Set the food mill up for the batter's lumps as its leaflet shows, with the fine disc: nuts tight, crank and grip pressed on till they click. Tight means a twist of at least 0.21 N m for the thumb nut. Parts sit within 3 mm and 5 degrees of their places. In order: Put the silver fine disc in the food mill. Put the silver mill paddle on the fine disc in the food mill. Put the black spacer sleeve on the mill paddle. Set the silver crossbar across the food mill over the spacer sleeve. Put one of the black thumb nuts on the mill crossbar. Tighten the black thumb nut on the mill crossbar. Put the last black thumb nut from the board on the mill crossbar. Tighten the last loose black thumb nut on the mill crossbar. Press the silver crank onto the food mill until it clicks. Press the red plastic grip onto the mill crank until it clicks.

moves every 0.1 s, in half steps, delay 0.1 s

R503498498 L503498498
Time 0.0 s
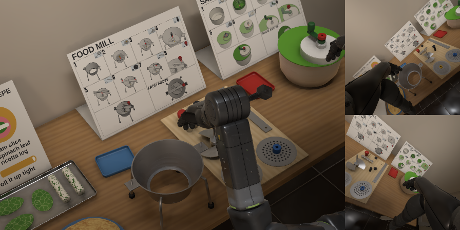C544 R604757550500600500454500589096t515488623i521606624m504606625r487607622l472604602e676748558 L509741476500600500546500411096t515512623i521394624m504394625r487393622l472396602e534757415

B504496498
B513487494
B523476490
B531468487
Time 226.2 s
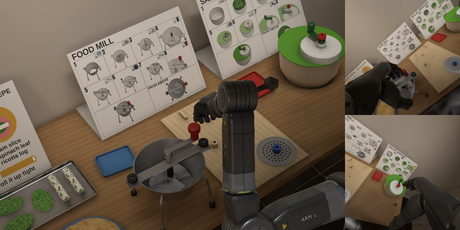C544 R617728576500600500459500591096t515488623i521606624m504606625r487607622l472604602e694719572 L516756499502600502547501412069t515495625i521411626m504411626r488410622l473410609e529770431

hold
hold
L502496499
hold
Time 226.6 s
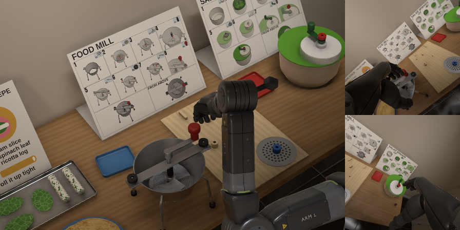C544 R617728576500600500459500591096t515488623i521606624m504606625r487607622l472604602e694719572 L516756499502600501547501412069t515495625i521411626m504411626r488410622l473410609e529770431

hold
hold
hold
hold
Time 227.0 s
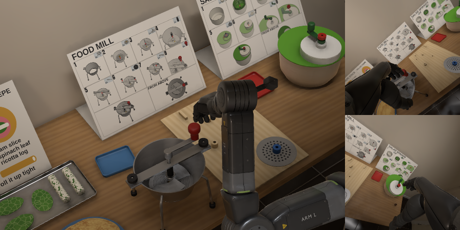C544 R617728576500600500459500591096t515488623i521606624m504606625r487607622l472604602e694719572 L516756499502600501547500412069t515495625i521411626m504411626r488410622l473410609e529770431

done
